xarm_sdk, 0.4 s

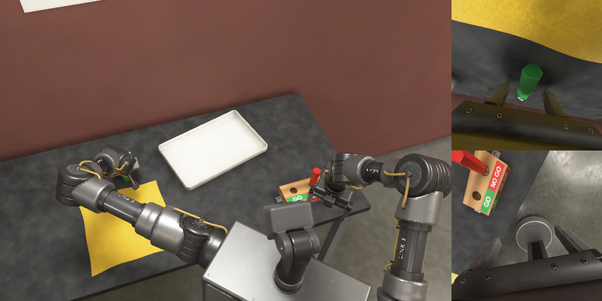R 457 -6 178, 0 0 -100, 0 -100 0, 110. L 341 767 18, 35 41 -84, -76 64 0, 60. Base. Camera -356 -37 1402, 55 28 -78, 48 -88 2
right.set_servo_cartesian([457.3, -5.7, 177.9, 180.0, 0.0, 0.0])
right.set_gripper_position(850)
left.set_servo_cartesian([340.7, 766.8, 18.0, -179.9, 32.5, -130.1])
left.set_gripper_position(462)
base.move(0.0, 0.0, 0.0)

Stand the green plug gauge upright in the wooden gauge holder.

right.set_servo_cartesian([457.2, -6.1, 177.9, 180.0, 0.0, 0.0])
left.set_servo_cartesian([340.4, 766.7, 17.7, -179.9, 32.6, -130.1])
left.set_gripper_position(153)
base.move(-0.3, 0.0, 0.0)
